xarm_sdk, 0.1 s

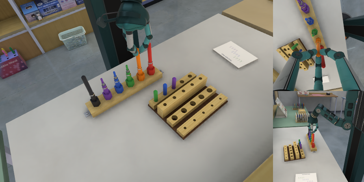R 323 -150 170, 0 0 -100, -59 81 0, 10, tips 0 -13 152, 11 7 152, -11 7 152. Camera 746 -411 546, -56 31 -77, 59 80 -11
arm.set_servo_cartesian([323.2, -149.9, 170.2, 180.0, -0.1, -143.9])
arm.set_gripper_position(55)
arm.move_thumb(0.0, -13.2, 152.2)
arm.move_index(11.3, 6.5, 151.9)
arm.move_middle(-11.3, 6.5, 152.0)

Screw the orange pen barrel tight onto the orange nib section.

arm.set_servo_cartesian([323.5, -150.1, 170.5, 179.9, -0.1, -168.4])
arm.set_gripper_position(0)
arm.move_thumb(0.0, -8.7, 149.6)
arm.move_index(4.8, 2.5, 148.5)
arm.move_middle(-4.9, 2.6, 148.5)
